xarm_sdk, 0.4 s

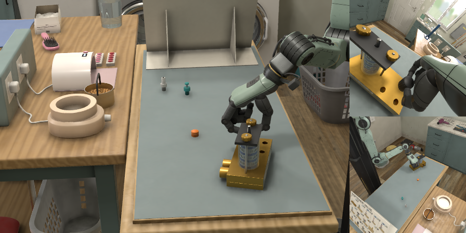R 473 180 74, 0 2 -100, 91 -42 -1, 15, tips 18 33 130, 26 81 131, 8 53 85, -14 50 75. Base. Camera 1059 1447 808, -26 -86 -44, -95 31 -3
arm.set_servo_cartesian([473.0, 179.7, 73.8, -179.4, -0.9, 65.2])
arm.set_gripper_position(113)
arm.move_thumb(18.2, 32.6, 130.5)
arm.move_index(26.2, 81.0, 131.1)
arm.move_middle(8.0, 52.9, 85.0)
arm.move_ring(-13.5, 49.6, 75.5)
base.move(0.0, 0.0, 0.0)

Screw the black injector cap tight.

arm.set_servo_cartesian([475.1, 180.4, 73.7, -179.3, -0.8, 65.2])
arm.set_gripper_position(159)
arm.move_thumb(22.5, 27.5, 129.2)
arm.move_index(23.6, 84.3, 130.8)
arm.move_middle(8.0, 52.9, 85.1)
arm.move_ring(-13.5, 49.6, 74.7)
base.move(0.1, 0.0, 0.0)
